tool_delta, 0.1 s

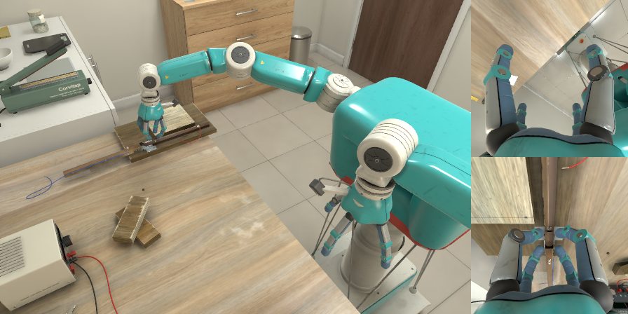R -300 731 936, -12 99 -6, -24 -9 -97, 30, tips 0 -21 123, 21 0 123, 0 22 123, -22 0 123. L 223 543 382, 0 100 -1, -51 1 86, 126, tips 0 73 123, 73 0 123, 0 -73 123, -73 0 123. Camera 797, -1 67 74, 100 1 0

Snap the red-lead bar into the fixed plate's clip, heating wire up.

R491509500494495500490t500506500i494500500m500494500r506500500 L500500500
